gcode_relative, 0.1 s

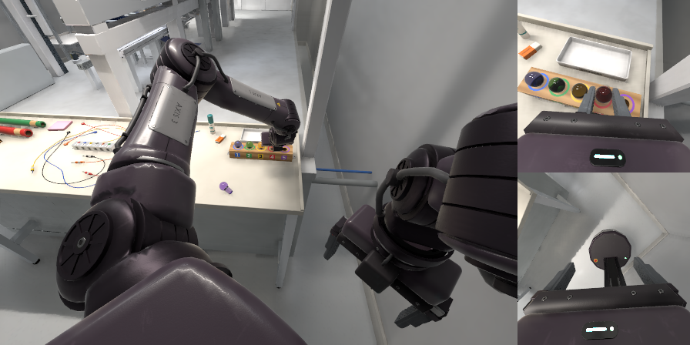R 303 54 242, 0 0 -100, 0 -100 0, 110. L 599 565 72, 41 59 -69, 82 -57 0, 30. Camera 108 66 585, 46 55 -70, 77 -64 0

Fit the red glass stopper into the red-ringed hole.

T2 G91 G1 X-0.6 Y0.3 Z-5.1 A0.0 B0.0 C0.0 S0.0
